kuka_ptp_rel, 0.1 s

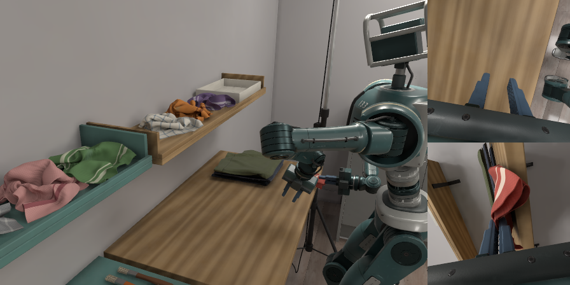R joints 12 59 -107 116 96 96 -146, 246 -247 831, 100 1 -6, -6 0 -100, 4. L joints 93 35 -125 138 -143 61 27, 323 77 887, 35 -25 -90, -93 1 -37, 31. Torso joints 426. Base. Camera 119 1266 1509, 37 -87 -33, -92 -40 1

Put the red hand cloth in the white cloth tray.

R: PTP_REL {A1 0.55, A2 1.94, A3 0.09, A4 2.48, A5 -0.17, A6 -1.07, A7 -0.69}
R: GRIP(0.0)
